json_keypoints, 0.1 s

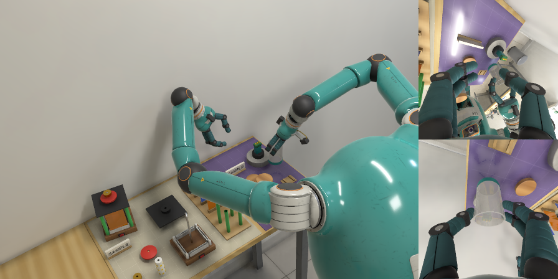R 484 -36 116, 42 16 -89, -36 93 0, 46, tips 0 -31 145, 12 32 147, -12 32 146. L 583 122 177, -15 -51 -85, 43 -80 41, 38, tips 0 28 146, 12 -27 146, -12 -27 147. Base. Camera -524 705 1161, 71 -34 -62, -50 -86 -11
{"right": {"points": [433.4, -55.1, 223.2, 496.4, -66.2, 116.5, 472.4, -4.9, 116.2], "thumb": [0.0, -31.1, 145.4], "index": [11.5, 31.6, 146.7], "middle": [-11.5, 32.0, 146.4]}, "left": {"points": [600.2, 183.2, 279.0, 595.0, 98.6, 189.3, 570.1, 144.7, 165.7], "thumb": [0.0, 27.9, 145.6], "index": [11.5, -26.7, 146.4], "middle": [-11.5, -26.8, 146.7]}, "base": [0.0, 0.0, 0.000]}

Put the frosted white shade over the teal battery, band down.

{"right": {"points": [452.7, -48.4, 267.3, 512.9, -54.3, 160.5, 495.5, -6.2, 160.3], "thumb": [0.0, -17.7, 142.5], "index": [11.5, 21.4, 144.7], "middle": [-11.5, 21.9, 144.5]}, "left": {"points": [600.2, 183.3, 278.9, 595.0, 98.7, 189.2, 570.1, 144.8, 165.6], "thumb": [0.0, 28.0, 145.5], "index": [11.5, -26.3, 146.3], "middle": [-11.5, -26.9, 146.6]}, "base": [-0.1, -0.1, 0.000]}
